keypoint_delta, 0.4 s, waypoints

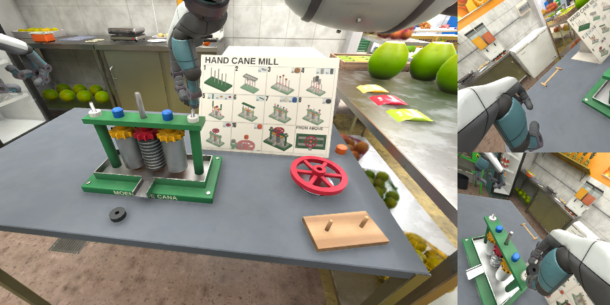R -80 153 416, 0 100 0, -40 0 92, 23, tips 22 37 152, 34 80 155, 8 80 154. L -539 181 538, 0 100 0, -38 0 -92, 17, tips 25 -32 134, 25 -84 136, 9 -54 93. Base. Head 7 36. Camera 396, 0 59 81, 100 0 0

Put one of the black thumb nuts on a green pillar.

R500510500494501514506501487t502520494i498490497m500490497 L500500500498500496502500504t500500500i500499500m500500499 B500500500 E501500
